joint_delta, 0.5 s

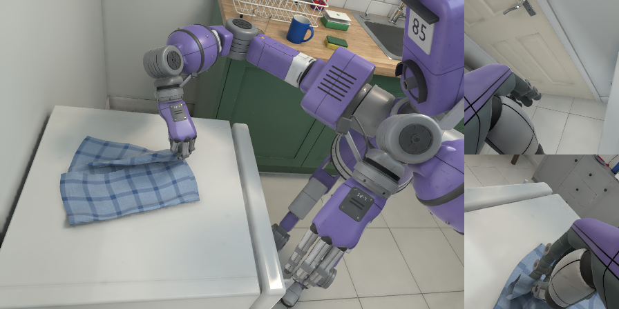R joints -19 89 55 95 125 -77 -68, 423 -405 910, 1 2 -100, 35 93 2, 0, tips 15 45 122, 24 55 125, 5 54 124, -10 43 56. L joints 143 17 -80 97 -106 96 -102, 531 -34 1069, 0 0 -100, -100 0 0, 96, tips 15 12 123, 21 -106 124, 4 -106 125, -13 -107 122. Torso joints 322. Camera 872 -68 1510, -64 -29 -71, -59 77 23

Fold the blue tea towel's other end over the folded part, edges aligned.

R474534464530516589507501t502515494i498491497m500490495r500500500
